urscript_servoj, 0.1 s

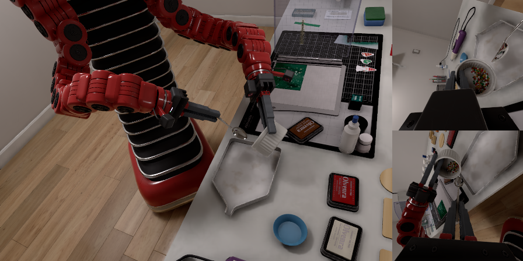R joints -31 10 25 25 -93 27 54, 551 158 121, 12 77 -62, -7 -62 -78, 7. L joints 17 4 23 28 74 -17 -93, 673 255 126, 89 -30 -35, -42 -20 -89, 9. Torso joints 605. Camera 1073 23 646, -68 10 -72, 34 92 -19
servoj([-0.5325, 0.1661, 0.4412, 0.4320, -1.6207, 0.4787, 0.9413]) # right
rq_move(233) # right
servoj([0.2929, 0.0707, 0.3946, 0.4862, 1.2905, -0.2927, -1.6298]) # left
rq_move(226) # left
set_torso([0.605])

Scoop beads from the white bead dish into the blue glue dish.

servoj([-0.5587, 0.1552, 0.4438, 0.4443, -1.6193, 0.4560, 1.1039]) # right
rq_move(254) # right
servoj([0.3219, 0.0662, 0.3777, 0.4824, 1.3681, -0.2894, -1.7934]) # left
rq_move(255) # left
